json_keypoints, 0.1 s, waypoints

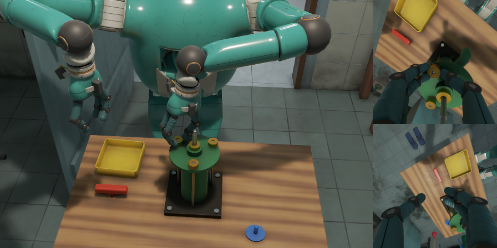R 507 -239 302, 0 0 -100, -86 50 0, 37, tips 0 -27 145, 12 26 146, -12 26 146. L 470 -29 203, 7 -14 -99, -44 88 -16, 19, tips 0 18 146, 12 -18 148, -12 -17 147. Base. Camera 1347 -26 1049, -74 1 -67, 3 100 -1
{"right": {"points": [506.4, -239.7, 422.3, 531.0, -253.6, 302.3, 482.0, -225.0, 302.3], "thumb": [0.0, -27.4, 145.5], "index": [11.5, 26.4, 146.3], "middle": [-11.5, 26.5, 146.3]}, "left": {"points": [461.3, -11.6, 321.4, 461.5, -11.8, 199.9, 478.6, -45.9, 206.1], "thumb": [0.0, 18.0, 146.3], "index": [11.5, -18.5, 147.8], "middle": [-11.5, -16.9, 147.4]}, "base": [0.0, 0.0, 0.000]}

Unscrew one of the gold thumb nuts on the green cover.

{"right": {"points": [505.7, -240.4, 422.3, 530.4, -254.3, 302.3, 481.2, -225.6, 302.4], "thumb": [0.0, -26.5, 144.8], "index": [11.5, 26.8, 146.4], "middle": [-11.5, 26.8, 146.4]}, "left": {"points": [460.8, -12.6, 320.9, 465.1, -20.5, 200.9, 474.9, -37.9, 204.0], "thumb": [0.0, -11.4, 128.7], "index": [11.5, 6.2, 135.7], "middle": [-11.5, 5.5, 136.4]}, "base": [0.0, -0.2, 0.000]}
